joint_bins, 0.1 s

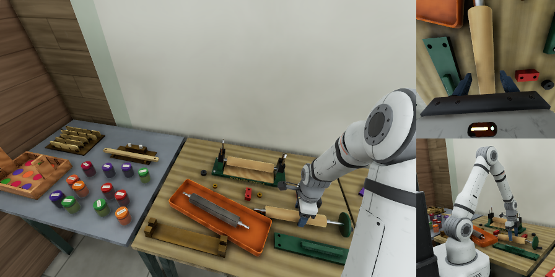R joints -8 30 123 -9 27 93, 492 42 47, 1 -7 -100, 98 22 0, 65. Torso joints 481. Camera 0 187 728, 69 34 -63, 44 -90 0

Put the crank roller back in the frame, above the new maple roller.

128 130 128 127 126 129 150 128
